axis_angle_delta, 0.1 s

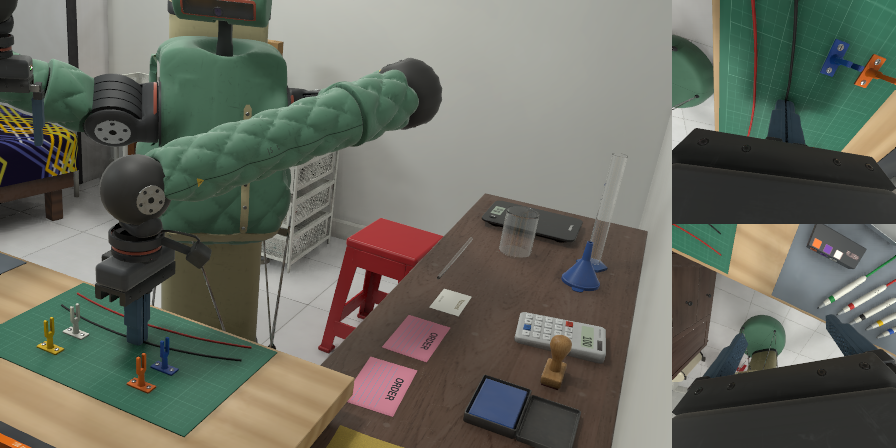R 572 -389 1069, 0 0 -100, 0 -100 0, 110. L 838 -175 874, 0 0 -100, 83 -56 0, 1. Camera 1699 -147 1394, -90 24 -37, 22 97 10

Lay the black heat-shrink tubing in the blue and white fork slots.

right position: 0.0 0.0 0.0; rotation: -0.61 -0.79 -0.07 0.1
left position: 0.1 -0.1 1.1; rotation: -0.86 0.40 -0.31 0.1; gripper: 0.0
